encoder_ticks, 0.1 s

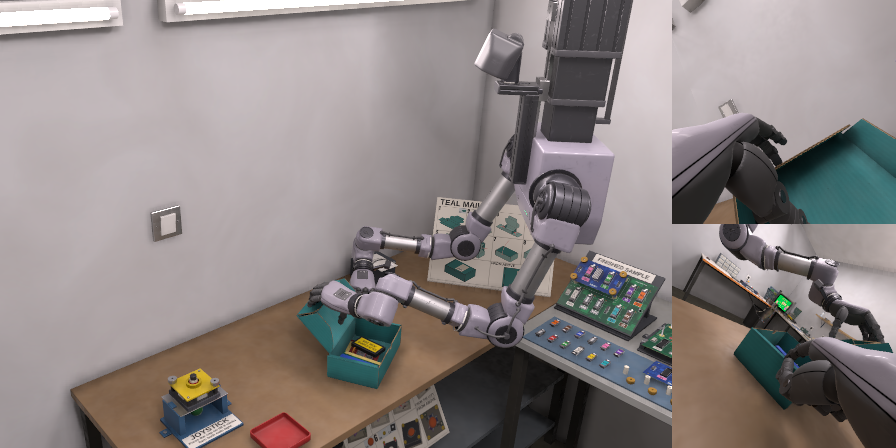R joints 23 -4 73 57 -95 -86, 493 -53 49, -2 39 -92, -5 92 40, 0, tips 32 78 95, 27 114 120, 5 40 64, -11 38 59, -27 36 54. L joints 12 1 101 51 -53 -35, 604 125 181, 42 -50 -76, -70 36 -62, 84, tips 15 12 123, 25 -101 126, 5 -74 126, -13 -75 121, -34 -76 110. Torso joints 602. Base. Camera 476 1695 1119, 6 -91 -40, -100 -8 2
2304,2007,2883,2700,968,1069,0,32,78,95,27,114,120,5,40,64,-11,38,59,-27,36,54,2185,2064,3193,2634,1450,1652,84,15,12,123,25,-101,126,5,-74,126,-13,-75,121,-34,-76,110,602,0,0,2048

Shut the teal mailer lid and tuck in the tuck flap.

2294,1994,2889,2651,974,1067,0,32,78,95,24,80,127,5,40,64,-12,37,60,-27,36,54,2141,2076,3295,2581,1384,1738,84,15,12,123,26,-102,126,5,-74,124,-13,-75,121,-34,-76,110,601,0,0,2048
